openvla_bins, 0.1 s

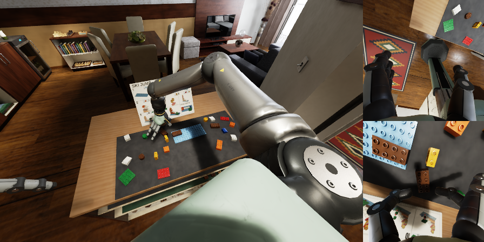R -124 53 799, -2 67 74, -70 52 -49, 43, tips 0 -31 128, 23 101 131, 0 30 130, -23 101 131. L -371 178 250, 0 67 74, 84 -40 36, 126, tips 0 76 145, 23 -74 147, 0 -74 147, -23 -74 147. Base. Head -33 48. Camera 690, 0 -67 -74

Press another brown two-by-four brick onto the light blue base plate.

128 131 132 128 127 127 89 128 128 128 128 128 128 128 128 128 128 128 128 128 128 128 128 128 128 255 128 128 128 128 128 128 128 128 128 128 128 128 128 128 128 128 128
